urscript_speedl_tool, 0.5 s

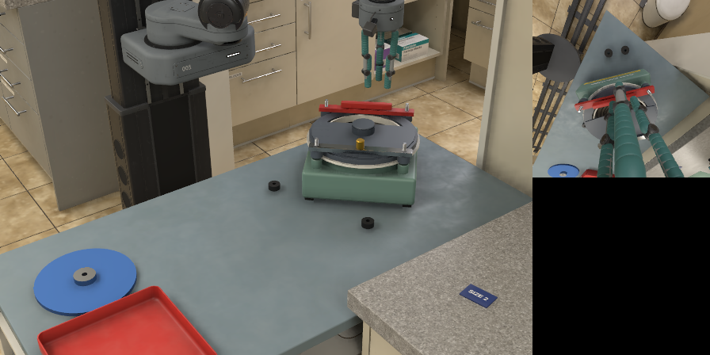R 239 803 1711, 0 100 0, 94 0 33, 37. Base. Camera 993, -2 53 85, 100 3 0

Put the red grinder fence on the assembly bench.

speedl(in_tool([-0.037, -0.068, 0.025, 0.00, 0.01, -0.01]), a=5)
rq_move(182)
set_base([0.000, 0.000, 0.000])
